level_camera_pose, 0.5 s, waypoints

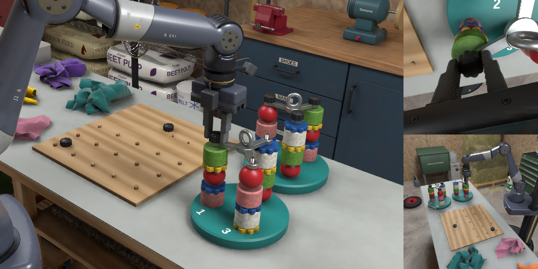R 51 513 1007, 0 100 0, 82 0 -58, 31. Base. Camera 719, 2 45 89, 100 -4 0
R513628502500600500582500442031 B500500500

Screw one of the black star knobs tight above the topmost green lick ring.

R513628502500600500570500428000
